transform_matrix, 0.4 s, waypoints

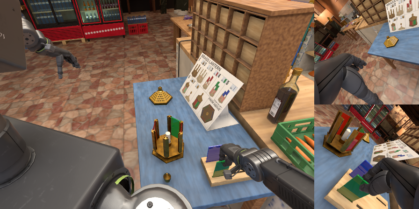R 431 -313 121, 13 8 -99, 85 51 15, 1, tips 12 31 105, 20 44 106, 5 45 105, -8 34 55, -18 33 49. L 477 337 386, 0 0 -100, -100 0 0, 81, tips 13 10 103, 18 -89 104, 3 -90 105, -11 -90 102, -24 -88 86. Base. Camera 0 -252 683, 73 32 -60, 36 -93 -6
right matrix: -0.515 0.847 0.135 0.431 0.857 0.509 0.076 -0.313 -0.004 0.155 -0.988 0.121; gripper: 0.001; thumb: 0.012 0.031 0.105; index: 0.020 0.044 0.106; middle: 0.005 0.045 0.105; ring: -0.008 0.034 0.055; little: -0.018 0.033 0.049
left matrix: 0.001 -1.000 -0.002 0.477 -1.000 -0.001 -0.001 0.337 0.001 0.002 -1.000 0.386; gripper: 0.081; thumb: 0.013 0.010 0.103; index: 0.018 -0.089 0.104; middle: 0.003 -0.090 0.105; ring: -0.011 -0.090 0.102; little: -0.024 -0.088 0.086
base: 0.000 0.000 0.000

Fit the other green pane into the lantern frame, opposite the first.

right matrix: -0.483 0.865 0.138 0.439 0.876 0.477 0.076 -0.303 0.000 0.157 -0.988 0.216; gripper: 0.000; thumb: 0.014 0.045 0.100; index: 0.019 0.040 0.103; middle: 0.005 0.042 0.103; ring: -0.008 0.034 0.051; little: -0.017 0.033 0.046
left matrix: 0.001 -1.000 -0.001 0.477 -1.000 -0.001 -0.001 0.337 0.001 0.001 -1.000 0.387
